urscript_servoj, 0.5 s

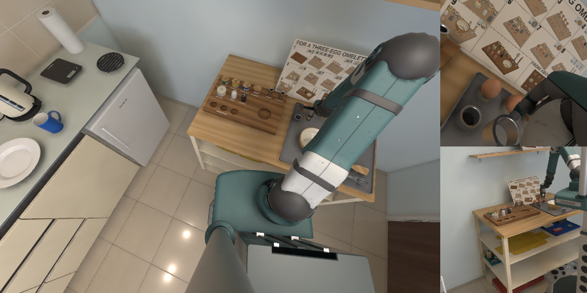R joints 29 43 116 -16 0, 534 -248 983, 0 0 -100, 88 -48 0, 23, tips 14 20 124, 15 71 125, 7 45 63. Torso joints 800. Base. Camera -2 178 1727, 39 4 -92, 10 -100 0
servoj([0.5091, 0.7445, 2.0240, -0.2726, -0.0086])
rq_move(193)
set_thumb([0.014, 0.020, 0.124])
set_index([0.015, 0.071, 0.125])
set_middle([0.007, 0.045, 0.063])
set_torso([0.800])
set_base([0.000, 0.000, 0.0000])

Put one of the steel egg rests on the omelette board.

servoj([0.2667, 0.7118, 2.1026, -0.3146, 0.0022])
rq_move(233)
set_thumb([0.014, 0.030, 0.122])
set_index([0.016, 0.061, 0.123])
set_middle([0.007, 0.045, 0.062])
set_base([0.000, 0.000, -0.0002])
